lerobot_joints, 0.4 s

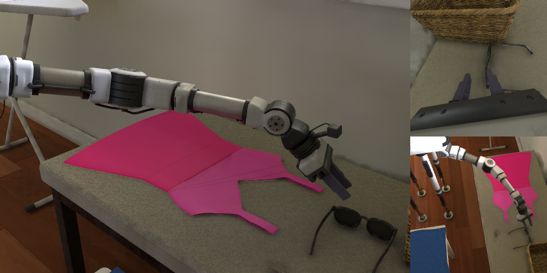R joints 19 76 83 49 106 40 0, 788 -617 589, 28 -67 -69, -92 -39 0, 36. Torso joints 384. Camera -39 -932 1140, 66 60 -45, 67 -74 0
{"j1.pos": 19.5, "j2.pos": 75.6, "j3.pos": 82.6, "j4.pos": 48.5, "j5.pos": 106.1, "j6.pos": 39.6, "j7.pos": -0.4, "grip.pos": 32, "t1.pos": 383.6}

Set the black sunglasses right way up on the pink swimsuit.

{"j1.pos": 22.5, "j2.pos": 76.1, "j3.pos": 79.8, "j4.pos": 43.9, "j5.pos": 100.2, "j6.pos": 40.9, "j7.pos": 9.6, "grip.pos": 32, "t1.pos": 383.6}
